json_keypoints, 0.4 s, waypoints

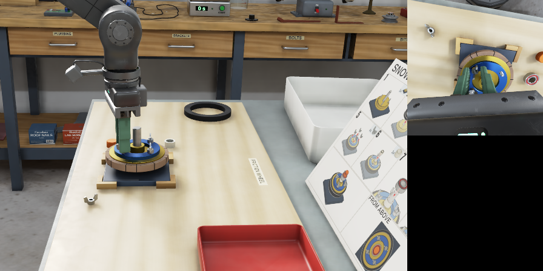R 504 -28 87, 0 0 -100, -26 97 0, 20. Base. Camera 581 -1016 500, 7 93 -37, 100 -7 4
{"arm": {"points": [503.8, -27.9, 207.1, 509.3, -46.9, 87.1, 499.1, -8.5, 87.1]}, "base": [0.0, 0.0, 0.000]}

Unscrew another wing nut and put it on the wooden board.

{"arm": {"points": [503.2, -27.9, 202.5, 506.5, -37.4, 82.5, 501.3, -18.1, 82.5]}, "base": [0.0, 0.2, 0.000]}
